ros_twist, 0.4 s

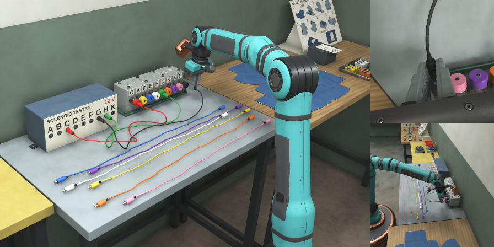R 669 -419 69, 17 -5 -98, 26 97 0, 12. Camera -126 1131 865, 41 -77 -49, -86 -50 6

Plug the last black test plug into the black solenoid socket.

twist: {linear: {x: 0.011, y: -0.004, z: -0.003}, angular: {x: 0.00, y: 0.00, z: 0.00}}
gripper: {position: 0.000}
